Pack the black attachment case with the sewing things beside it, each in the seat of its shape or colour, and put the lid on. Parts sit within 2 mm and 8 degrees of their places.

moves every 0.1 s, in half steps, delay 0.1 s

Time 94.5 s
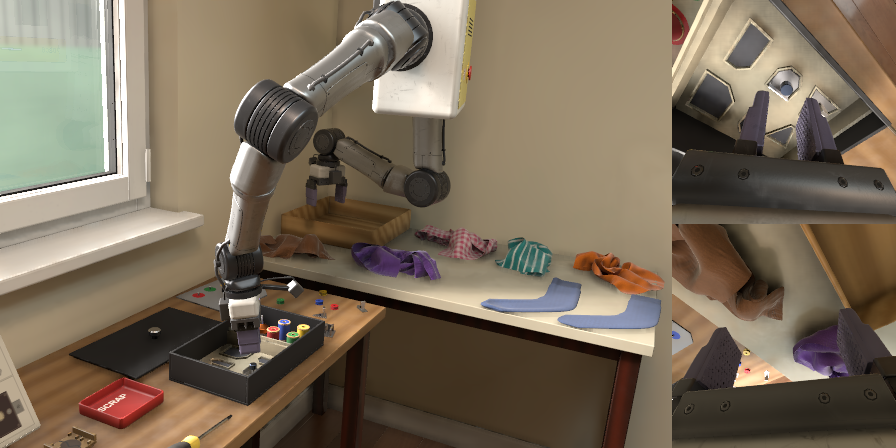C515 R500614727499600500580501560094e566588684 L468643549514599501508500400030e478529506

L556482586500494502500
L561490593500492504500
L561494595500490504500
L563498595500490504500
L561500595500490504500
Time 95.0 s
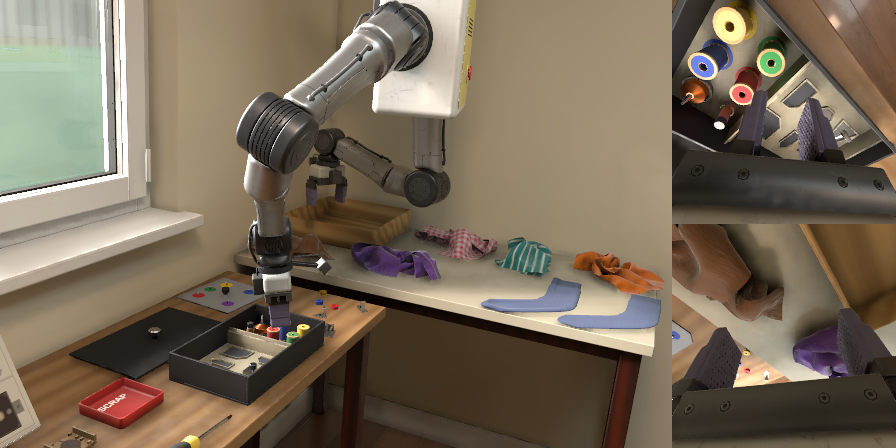C515 R500613727499600500580501560094e566588684 L482639571511599501514500401033e478539511

L561500595500490504500
L561500593500490504500
L561500593500490504500
L561502593500490504500
L561502595500490504500e508570575
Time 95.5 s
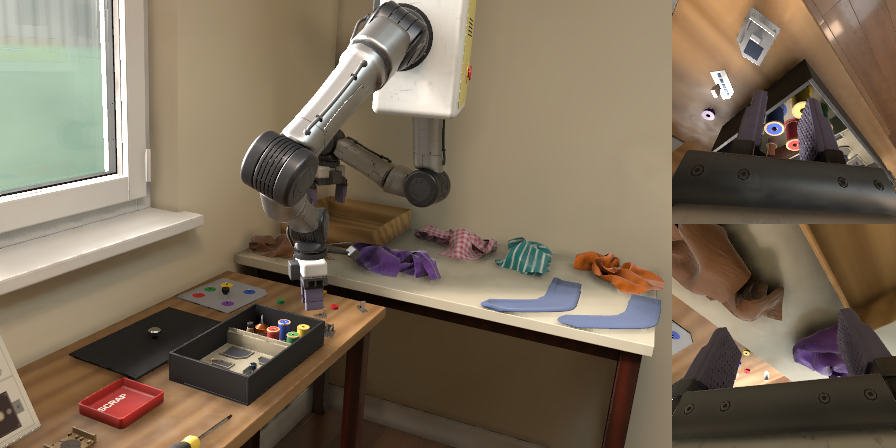C515 R500613727499600500580501560094e566588684 L498639595507600502523500403033e480557525

L561500593500490504500
L559500593498490504500
L561502593498490504500
L561506595500490506500
L561510593500490506500
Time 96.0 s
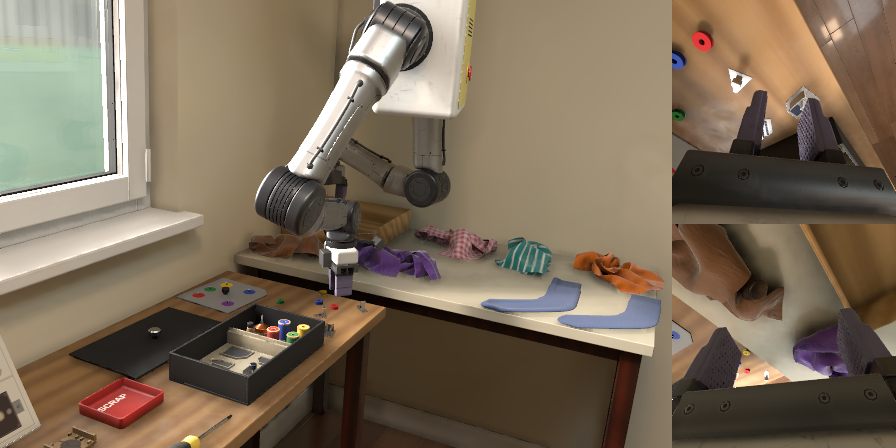C515 R500613727499600500580501560094e566588684 L514639619504600501531500405033e486573547

L558518589498492504500
L554528582498492502500
L541540563500494502500
L529546540
L513538517
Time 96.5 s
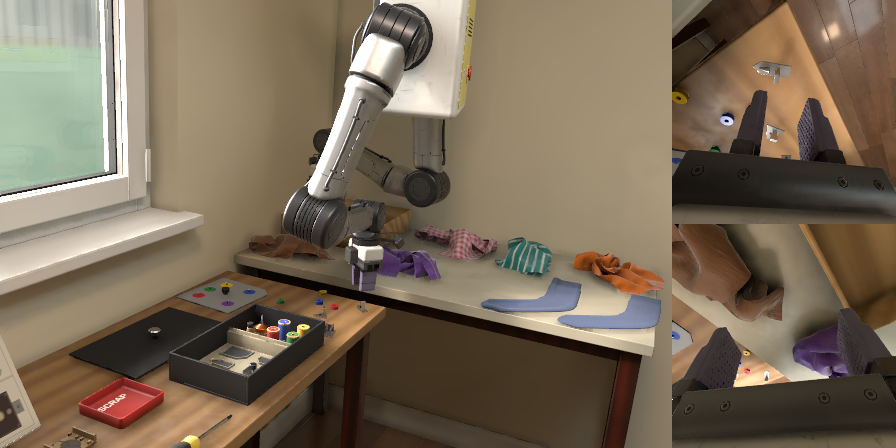C515 R500613727500600500580500560094e566588684 L527646639500600500538500407033e496583566

L502524506
L500512502
L500504500
hold
hold
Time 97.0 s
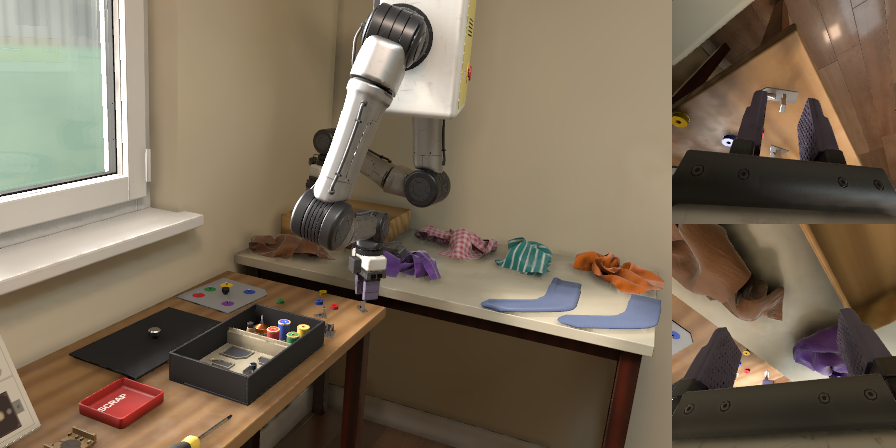C515 R500613727499600500580501560094e566588684 L528651640500600500538500407033e497584567

L500514498
L500528500500500500483
L500532500
L500524500
hold
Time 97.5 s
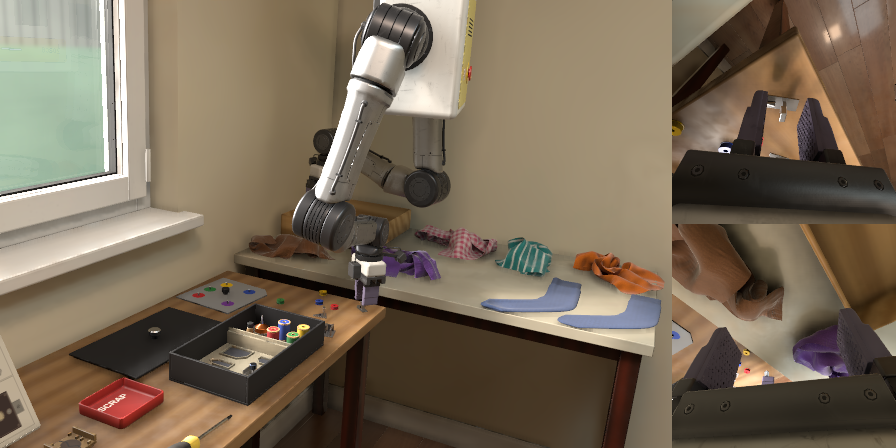C515 R500613727499600500580501560094e566588684 L528656640500600500538500407023e499584568

hold
L500500500
L500500500500500500484
hold
L500500500
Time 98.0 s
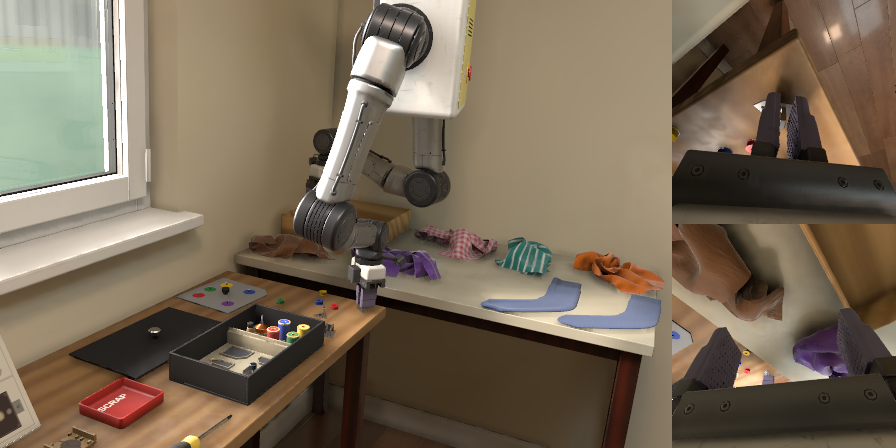C515 R500613727499600500580501560094e566588684 L528657640500600500538500407006e499584568

hold
L500492500
L498478500
L494458496
L489438487500496500500
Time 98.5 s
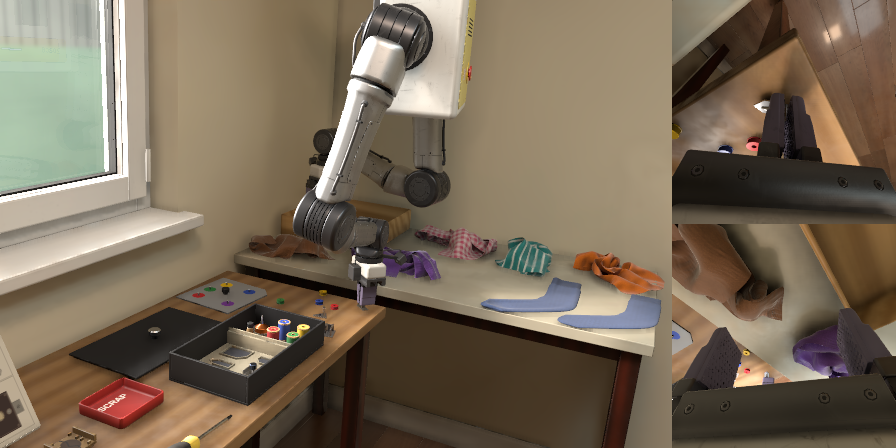C515 R500613727499600500580501560094e566588684 L528654640500600500538500407005e498584567

L478430474500492500500
L465436459500488500500
L452448446500486500500
L441460433498482500500
L434472423498480500500
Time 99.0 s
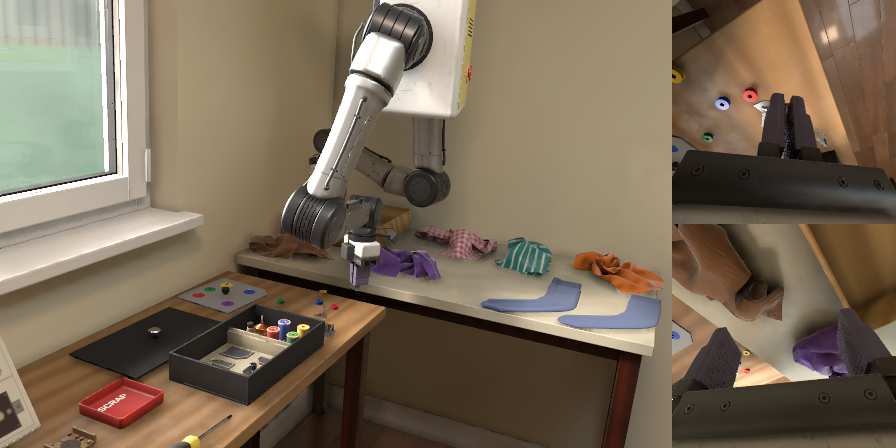C515 R500613727499600500580501560094e566588684 L519638631500600501546500411005e491578552

L428484418500480500500e468452413
L426492416500480500500e472446414
L426498416500480502500e480444418
L428500416500480500500
L428500416500480500500
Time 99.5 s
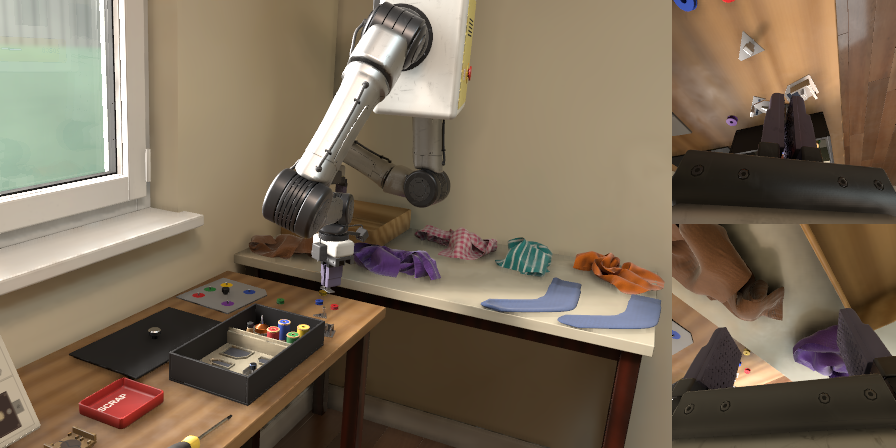C515 R500613727499600500580501560094e566588684 L501635610500600500561500421005e485565531

L426500414500478500500
L426500414500478500500
L426500416500480500500
L426500416498480500500
L426500416498480500500
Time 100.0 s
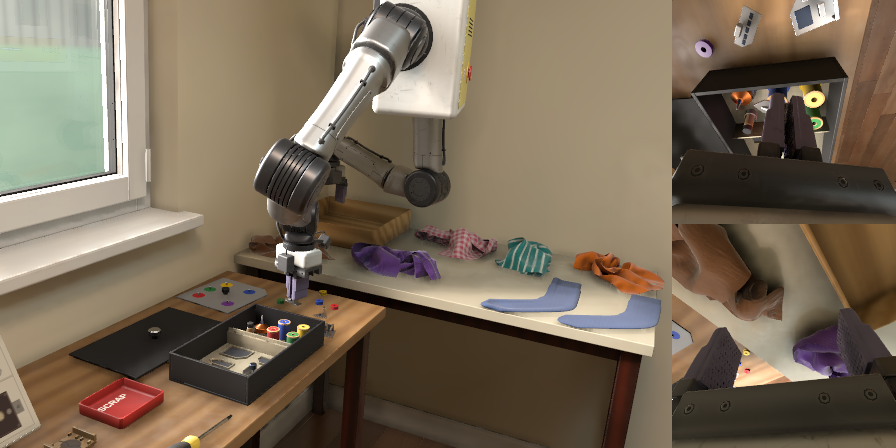C515 R500614727499600500580501560094e566588684 L482635589500600500574500433005e484549515

L426502416500480500500
L426504416500480502500
L428510416500480502500
L430518419500480500500
L433528425500482500500
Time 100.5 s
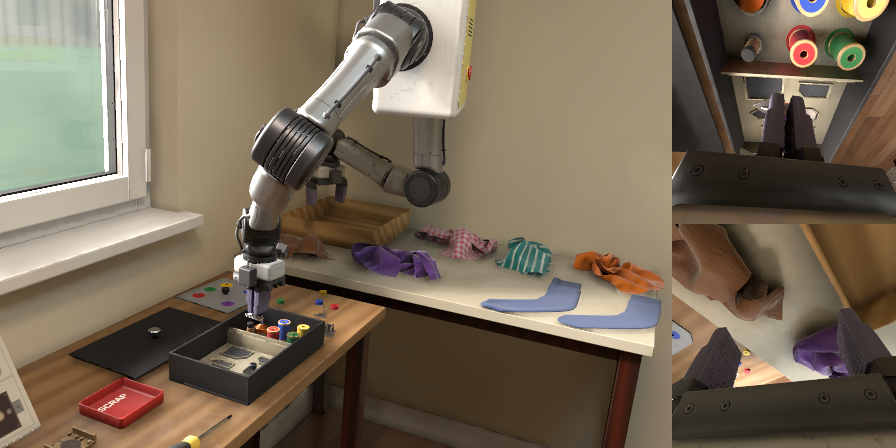C515 R500613727499600500580501560094e566588684 L463637567500600500585500448005e484538507

L446538440500486500500
L465550459
L482548479
L495534492
L498518498500498502500
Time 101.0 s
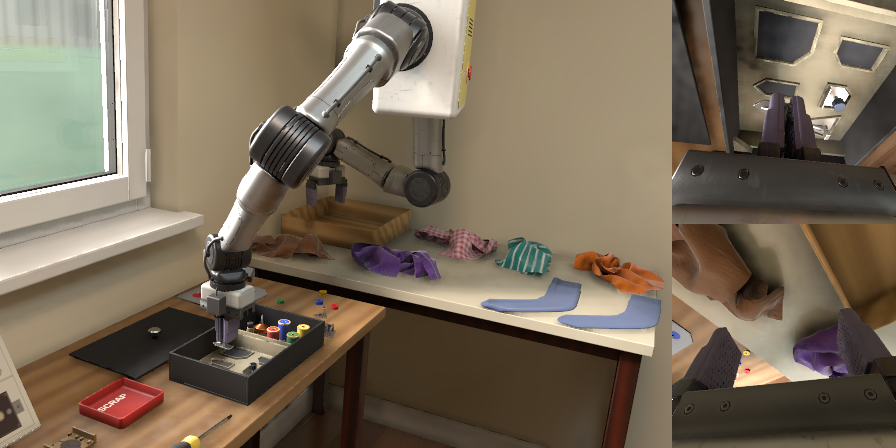C515 R500613727499600500580501560094e566588684 L453647556500600500589500455005e483541509

hold
hold
hold
L500512500
L500524500500502498500
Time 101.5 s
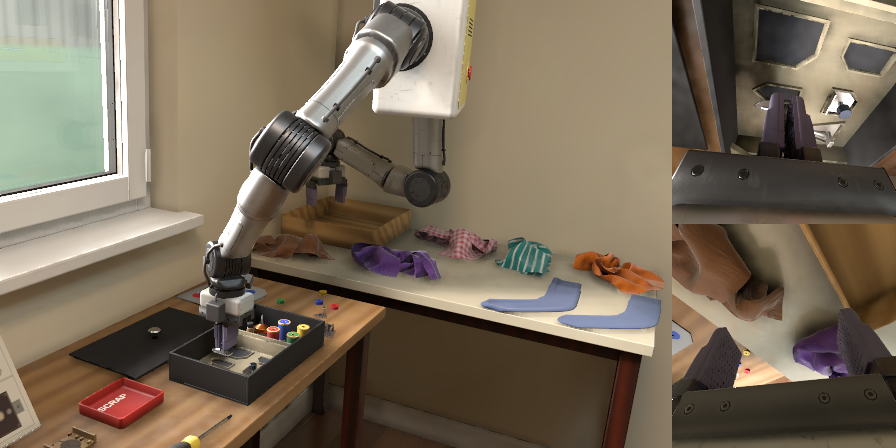C515 R500614727499600500580501560094e566588684 L453649556500600500590500456005e483542510

L502528500
L500522500
L500516500500498500500
L500514500
hold
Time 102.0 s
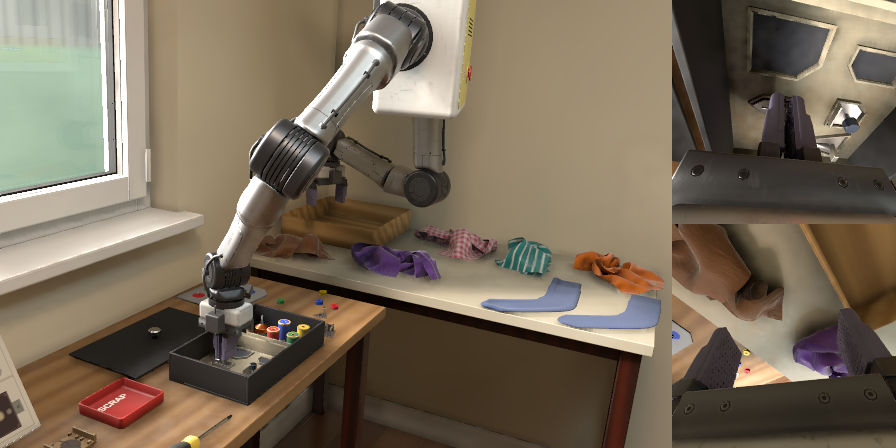C515 R500613727499600500580501560094e566588684 L453655556501600500590500455005e483546513

hold
L500500500
hold
L500500500500500500517
hold
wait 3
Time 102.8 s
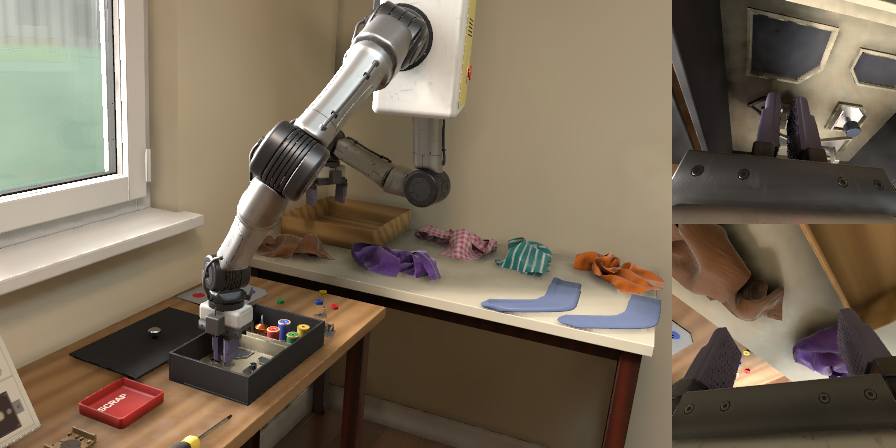C515 R500613727499600500580501560094e566588684 L453655556501600500590500455020e483546513

hold
L500498500
L500484500
L500468500
L500448502
L503438508498500500510
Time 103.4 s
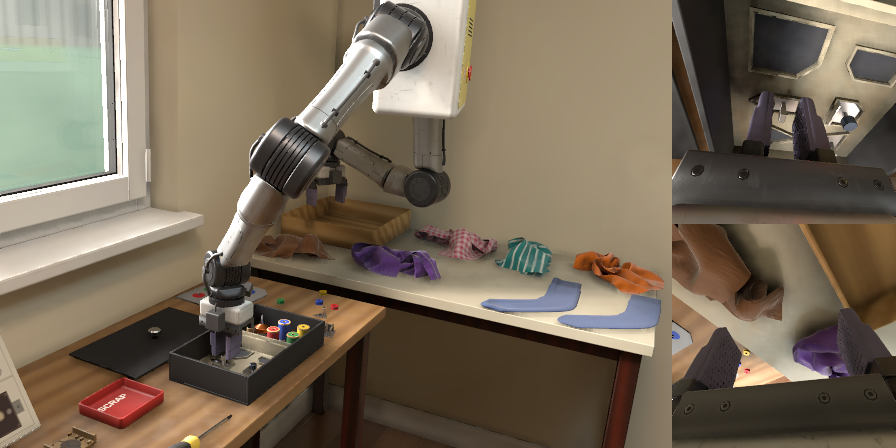C515 R500613727499600500580501560094e566588684 L453651556501600500590500455022e483543510

L512442525500502502500
L525456546500508500500
L539474567500516500500e489506509
L544486584500524500500
L551496594500530500500
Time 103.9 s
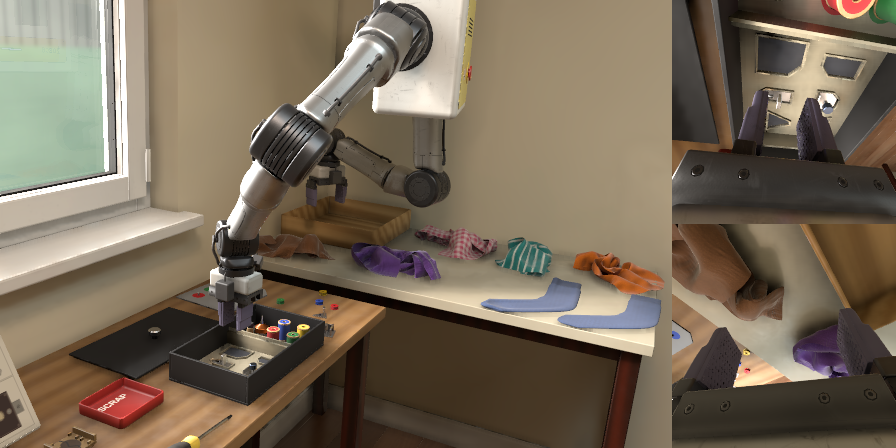C515 R500614727499600500580501560094e566588684 L459640566500600500586500449032e482541510

L553500598500532498500
L555502598500534498500
L553500598500534500500
L555504598500532500500
L555508596500532500500
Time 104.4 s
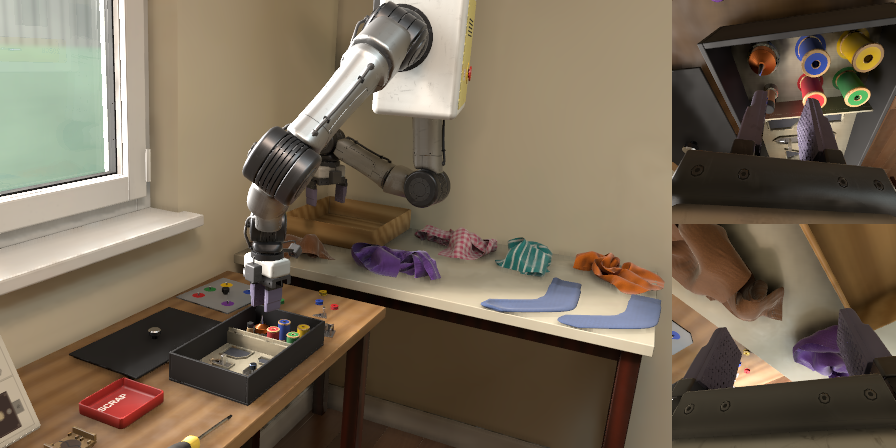C515 R500613727499600500580501560094e566588684 L472639591500600500568500426032e479553522

L550518588500530500500
L540526575500524500500
L528540552500514500500
L518546533
L509540515500502500500
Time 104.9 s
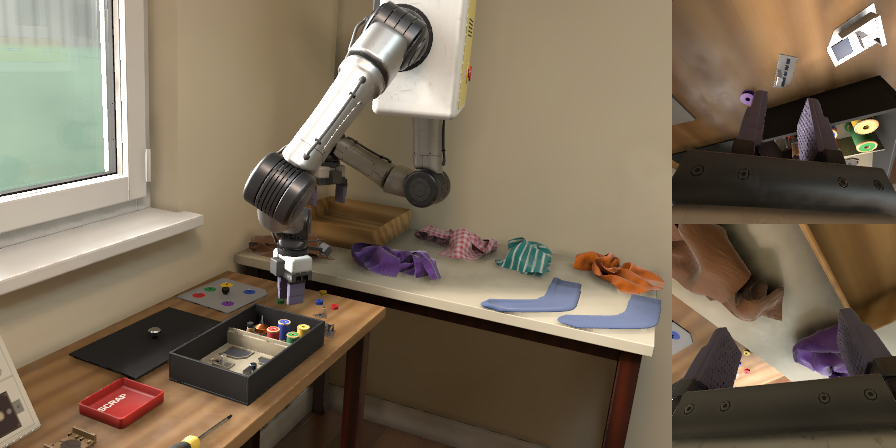C515 R500613727499600500580501560094e566588684 L483646609500600499552500414032e479565537

L504526504
hold
hold
hold
L498500500
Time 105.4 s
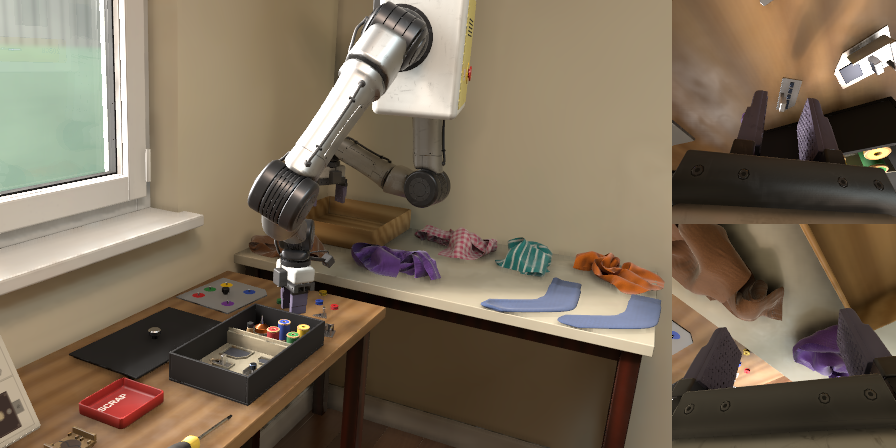C515 R500613727499600500580501560094e566588684 L484651611500600499551500414032e480566539

L498502500
L500514500
L500526500502500500484
L500530500
L500524500
L500514500
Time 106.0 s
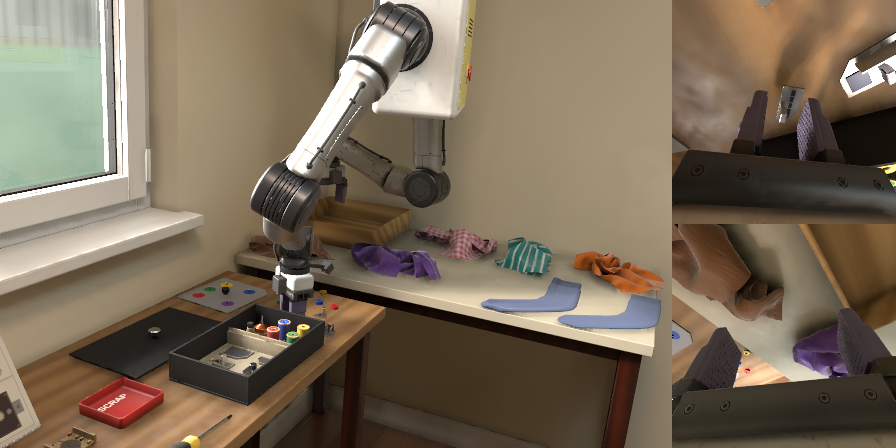C515 R500613727499600500580501560094e566588684 L483656611500600500551500414028e481568540

hold
hold
L500500500500498500484
hold
hold
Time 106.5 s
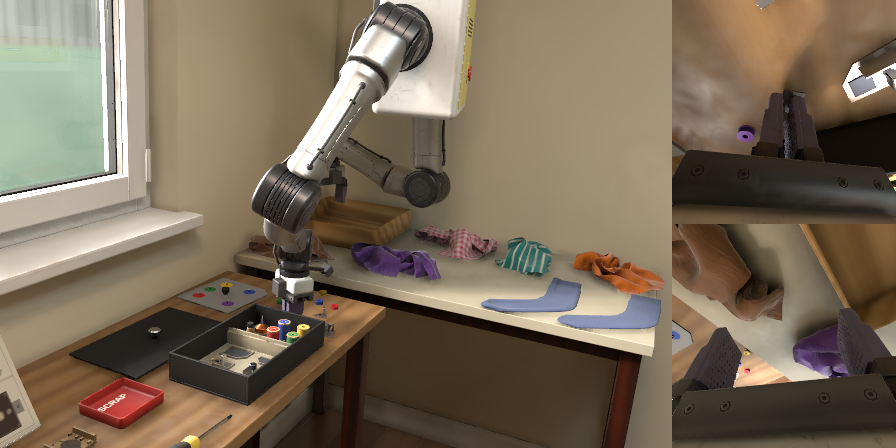C515 R500613727499600500580501560094e566588684 L483657611500600500552500415005e481568540

hold
L502498500
L502484500
L500466498
L496442496500502500500
L497426490500504500500
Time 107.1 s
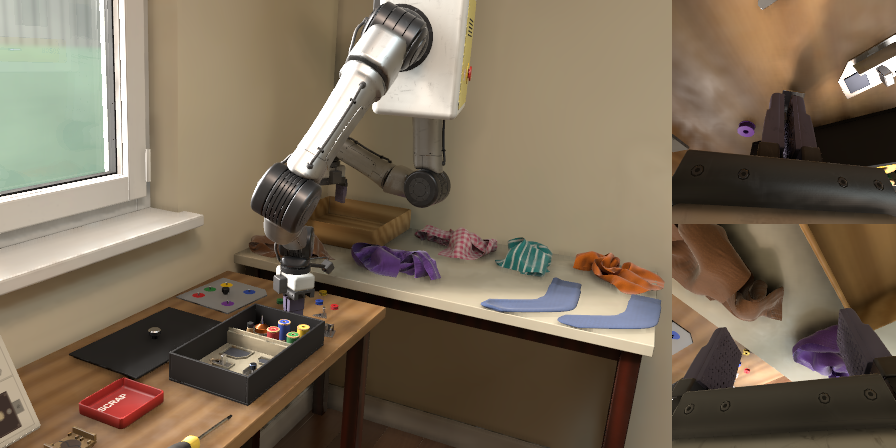C515 R500613727499600500580501560094e566588684 L484652610500600500552500414005e480566538

L496426474500514500500
L493440455498524498500
L493460439498534498500
L491476431500538500500
L491488427500538500500
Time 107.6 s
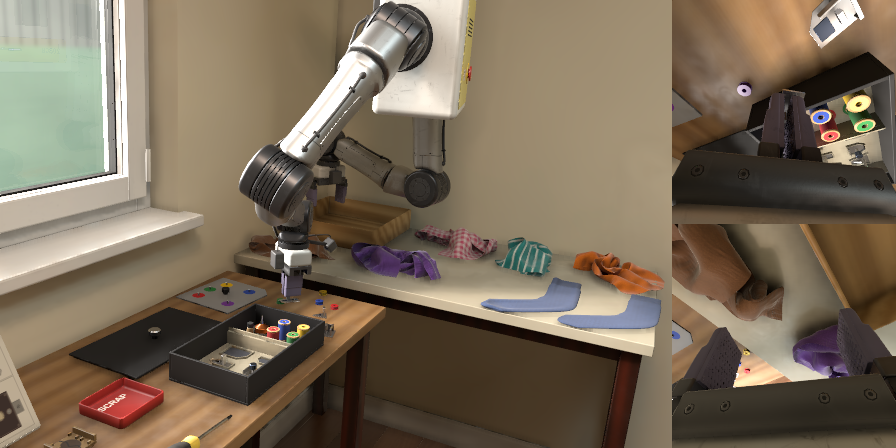C515 R500613727499600500580501560094e566588684 L482637601500600500535500406005e476554526

L491496427500538500500
L489498429500540500500e497448458
L489500427500540500500
L489502427500538500500
L491504427500538498500
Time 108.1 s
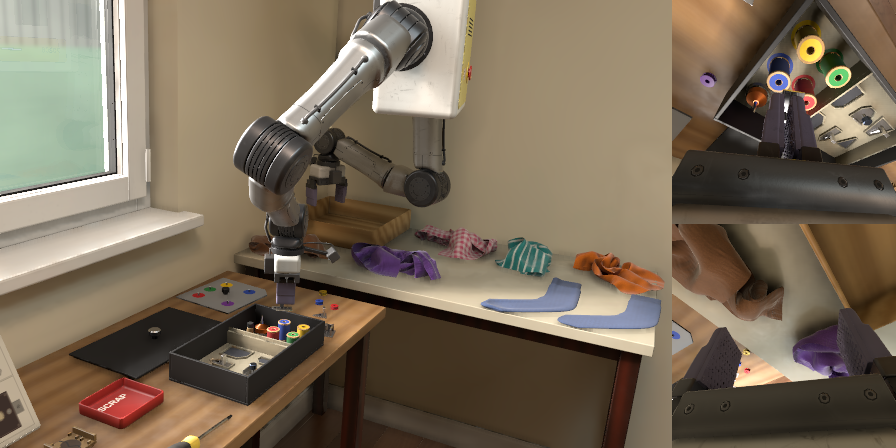C515 R500613727499600500580501560094e566588684 L479636582500600500500500400005e477542514

L491508427498540500500
L489512429498540500500
L491522433500538500500
L493530439500536500500
L493540455500528500500
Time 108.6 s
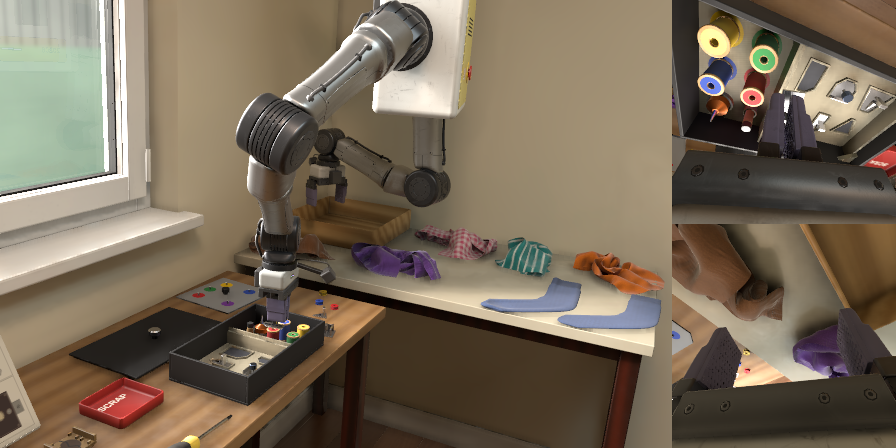C515 R500614727499600500580501560094e566588684 L477640564501600500467500406005e479534508

L496544472500518500500
L499540488500510500500
L500526496
L500512500
L500504500
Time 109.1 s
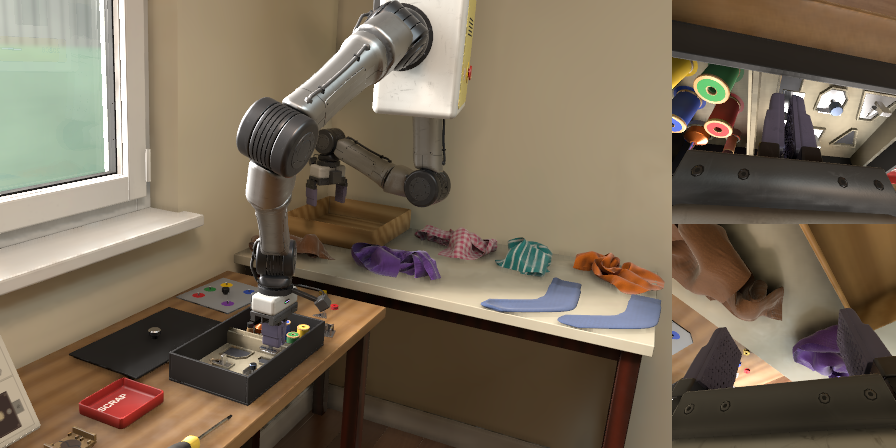C515 R500613727499600500580501560094e566588684 L476649559500600500455500411005e478537510

hold
hold
L500512500
L500522500
L500526502
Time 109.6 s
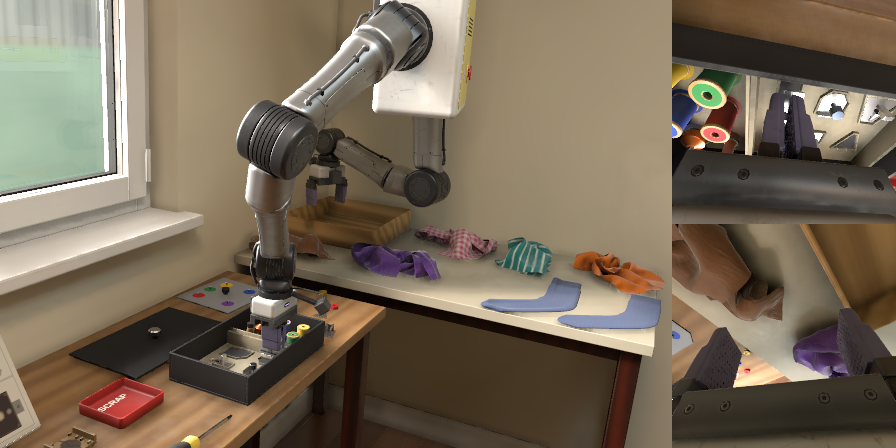C515 R500614727499600500580501560094e566588684 L476651559500600500455500411005e478539511

L498520500502500500500
L498516500
L500514500500500500500
hold
L500502500
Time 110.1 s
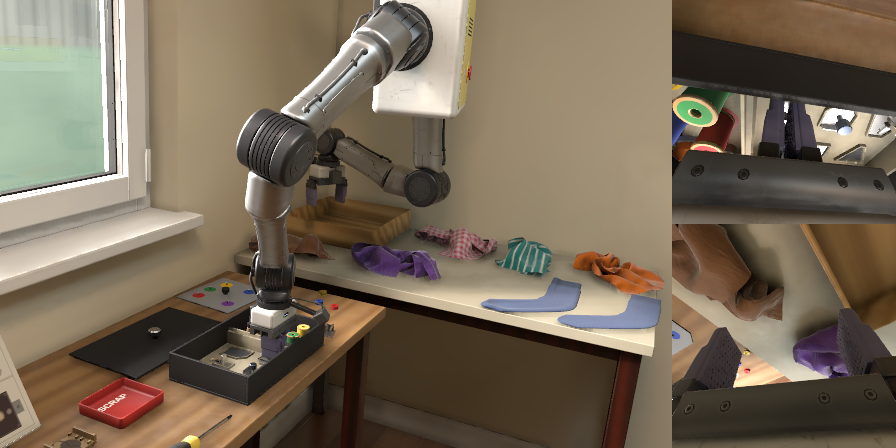C515 R500613727499600500580501560094e566588684 L476655559500600500455500411005e478541513

hold
hold
L500500500500500500513
hold
hold
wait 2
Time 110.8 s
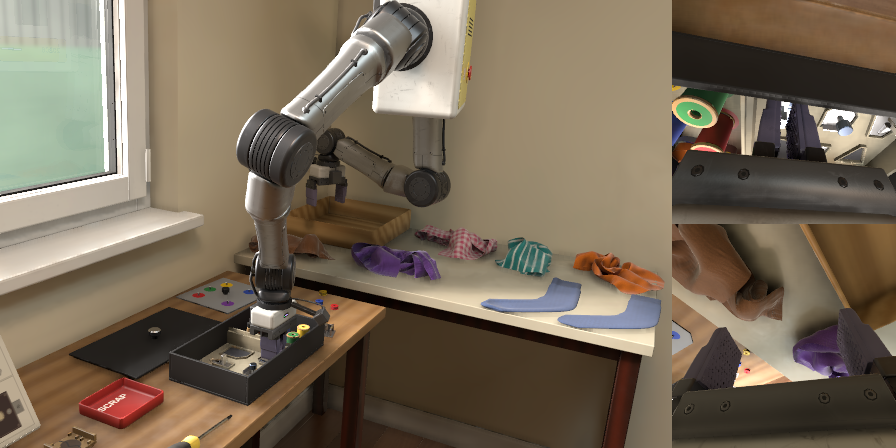C515 R500613727499600500580501560094e566588684 L476655559500600500455500411018e478541513

hold
L500492500
L500478500
L500460500
L502442502
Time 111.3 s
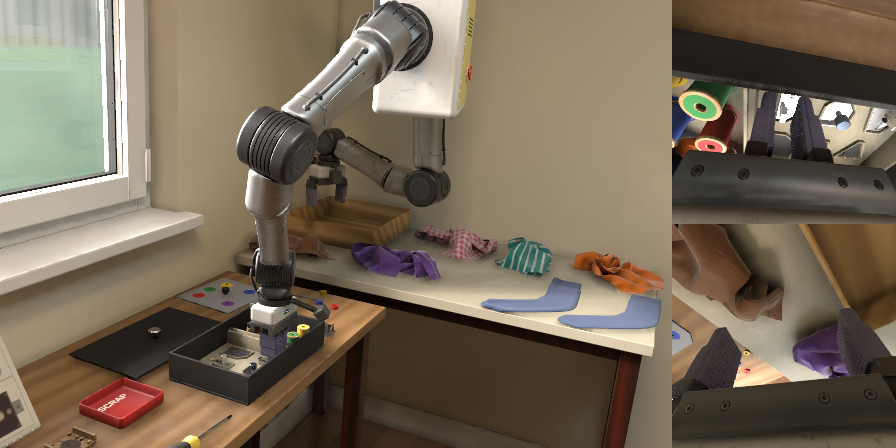C515 R500613727499600500580501560094e566588684 L476651559500600500455500411018e478539511

L507440515500498500528
L518450533
L530466556500494500500
L542480577500488500500
L549492590500484500500
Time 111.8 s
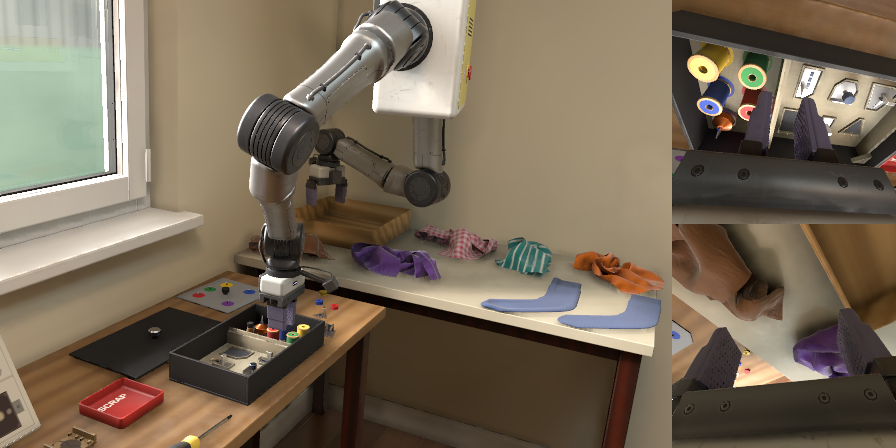C515 R500614727499600500580501560094e566588684 L482640569500600500459500409033e478537510

L553500596500482500500
L553502596500482500500
L553504594500482500500
L551510590500484500500
L548522584500486500500e503566566
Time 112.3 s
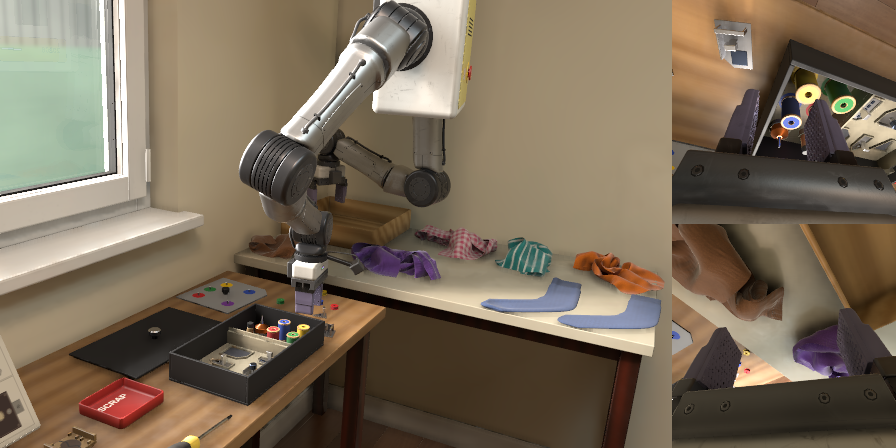C515 R500613727499600500580501560094e566588684 L495640593500600500474500403046e478554524

L537534565500490500500
L523544540500494500500
L511542519
L502532506
L500518502
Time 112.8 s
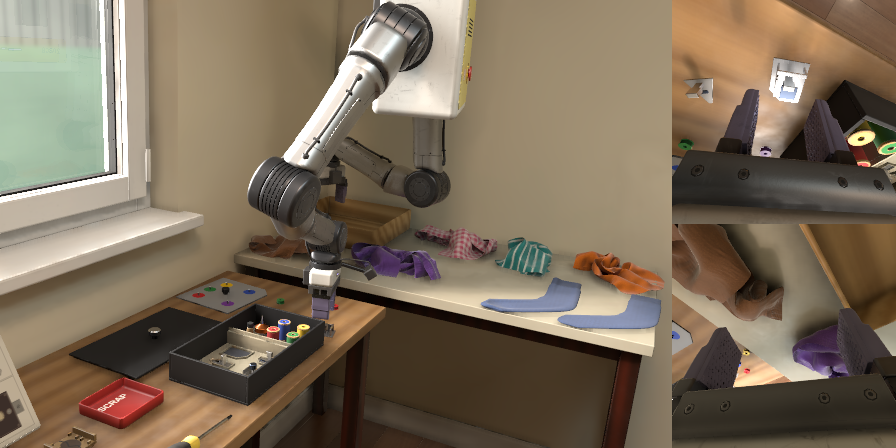C515 R500613727499600500580501560094e566588684 L501650603500600500479500402046e480564534

hold
hold
hold
L498514498
L498528498500498500484
L500532500
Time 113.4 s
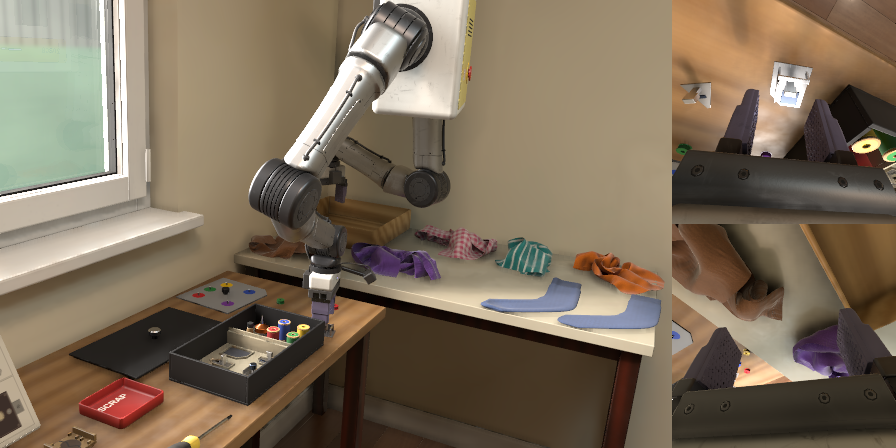C515 R500614727499600500580501560094e566588684 L501653603500600500479500402046e481565535

L500524502500500500500
hold
L500504500
hold
L500500500500500500470
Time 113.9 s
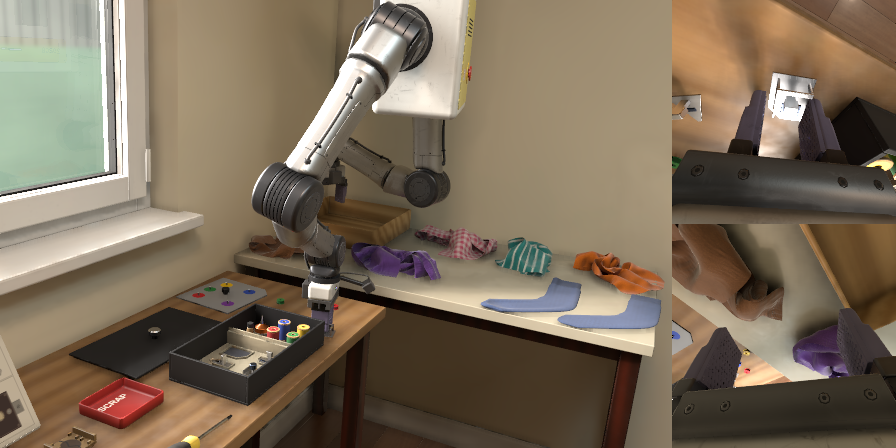C515 R500613727499600500580501560094e566588684 L501657603500600500479500402030e482566537

hold
L500500500
hold
L500492500
L500476500
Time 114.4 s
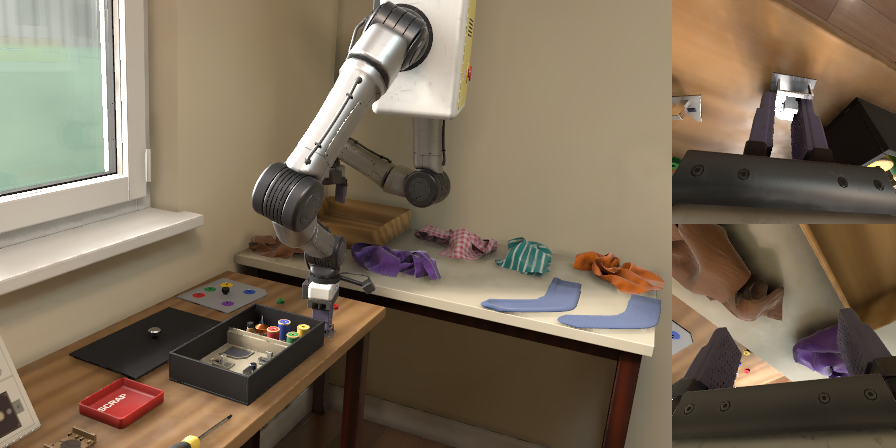C515 R500613727499600500580501560094e566588684 L501657603500600500479500402019e482566537

L498456498500496500500
L492438493500490500500
L489438489500480500500
L487452487500468500500
L485468487500462500500
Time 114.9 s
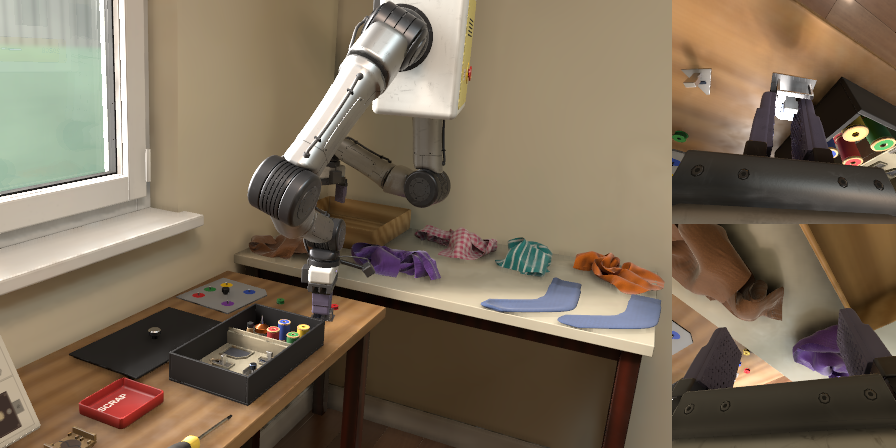C515 R500613727499600500580501560094e566588684 L499644601500600500489500401019e481561530

L485476487500460500500
L483480487500460500500
L481484485500458500500
L481488483500460500500
L479488482500460500500
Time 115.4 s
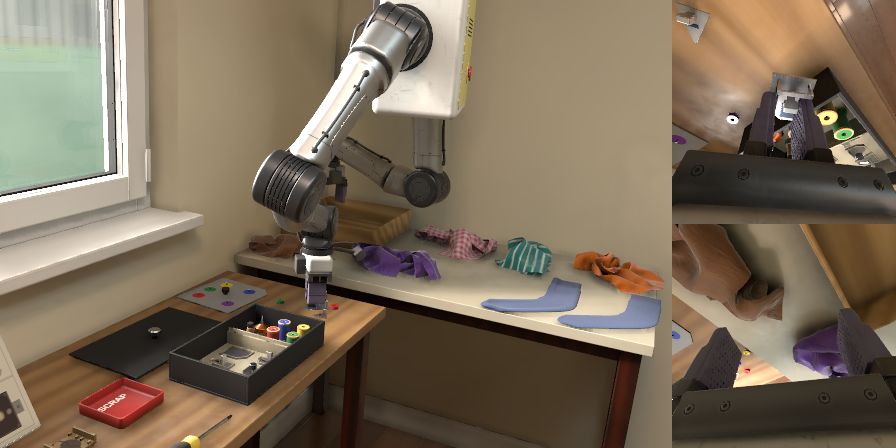C515 R500613727499600500580501560094e566588684 L495639598500600500525500403019e484558524

L479490482500460500500
L477492480500460502500
L477494480500460502500
L477494480500460500500
L479496482500460500500
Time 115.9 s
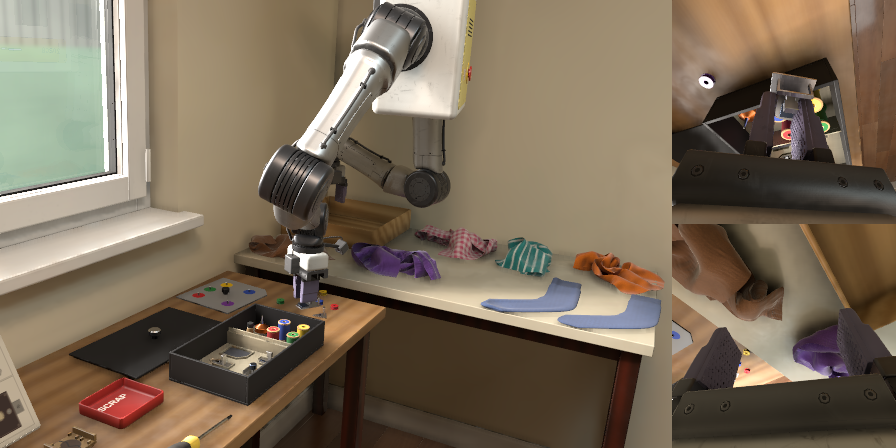C515 R500613727499600500580501560094e566588684 L489636593500600500557500418019e486555519

L477496480500460500500
L477498480500460500500
L477498480500458500500
L477500480500460500500
L477500480500460500500
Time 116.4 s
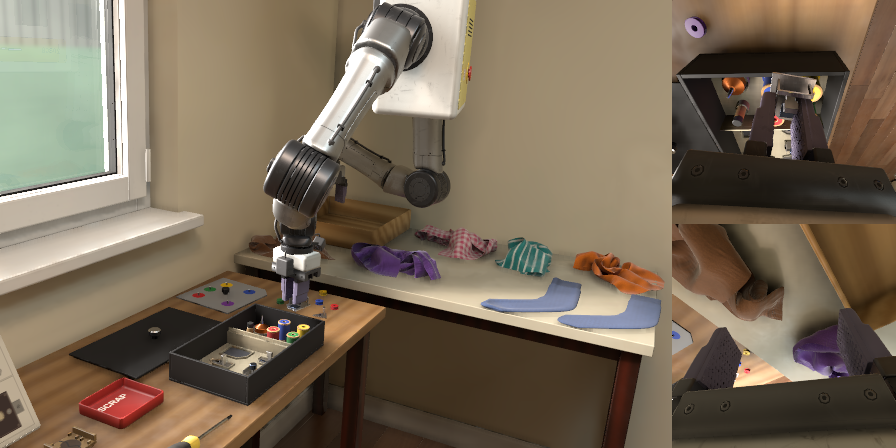C515 R500613727499600500580501560094e566588684 L484636588500600500583500444019e489553515

L477500480500460500500
L477500480500460500500
L477500480500460500500
L477500480500460500500
L477500480500460502500
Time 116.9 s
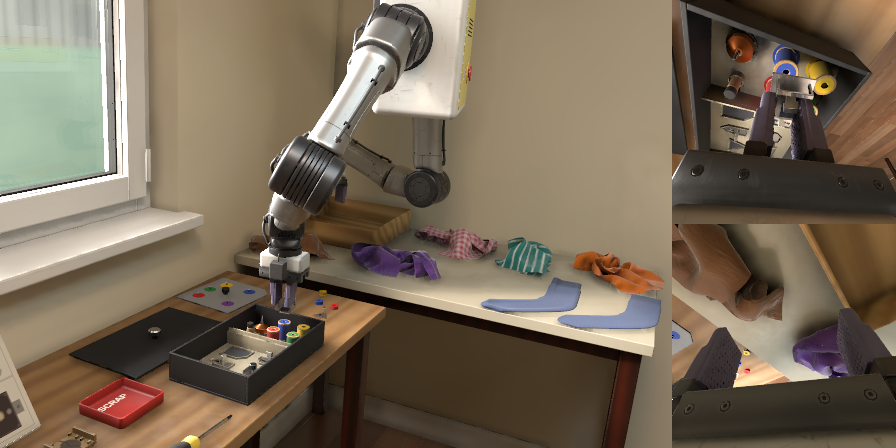C515 R500613727499600500580501560094e566588684 L478636583500600500597500477019e491551512

L477500482500460502500
L477500482500460500500
L477500480500460500500
L478500478500460500500
L477502480500460500500
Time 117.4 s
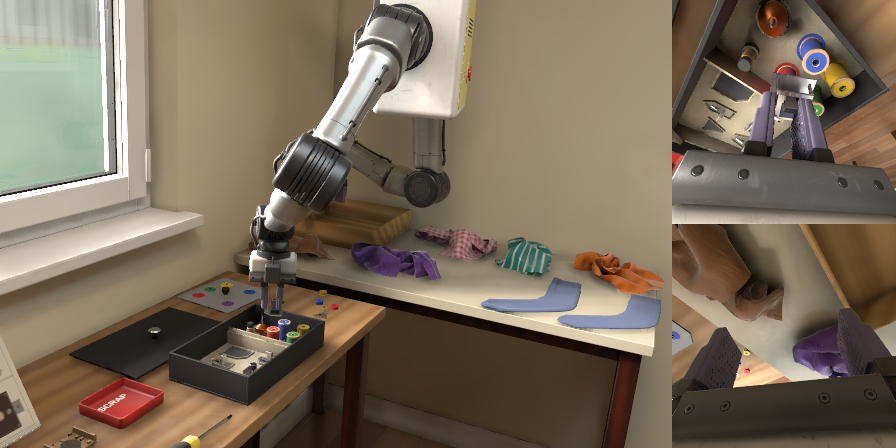C515 R500613727499600500580501560094e566588684 L472636578499600500599501512019e493550510

L477504482500458500500
L477504482500460500500e500494496
L479504480500460500500
L477504480500460500500
L479508480500460500500
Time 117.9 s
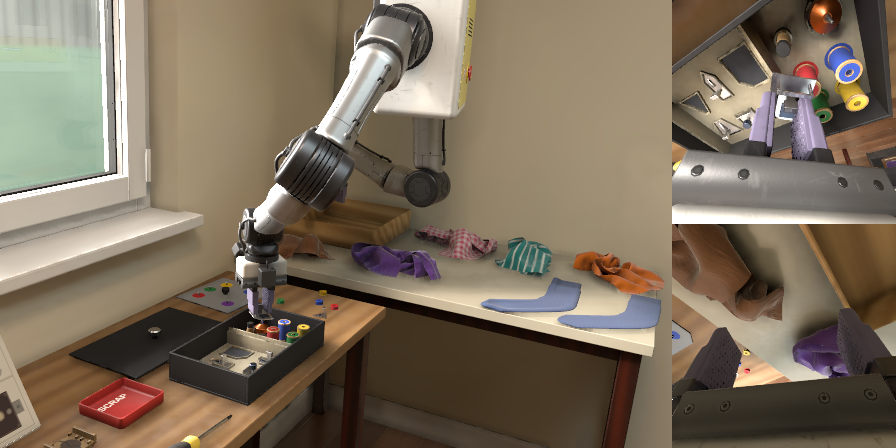C515 R500613727499600500580501560094e566588684 L466637573500600500588500547019e494549509

L479508482500460500500
L479510482500460500500
L479510482500460500500
L479514482500460502500
L481518483500460502500
